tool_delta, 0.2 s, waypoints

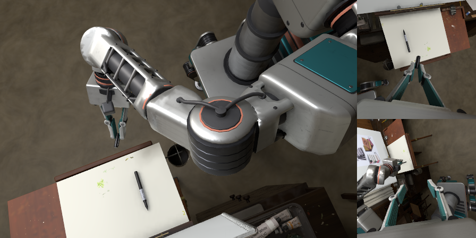R -168 622 496, 14 74 -65, -22 67 71, 70. L -174 807 160, -4 85 -53, -99 1 11, 12. Camera 1788, -1 97 24, 100 1 0

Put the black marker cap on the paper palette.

R500500500 L529502545512504479489
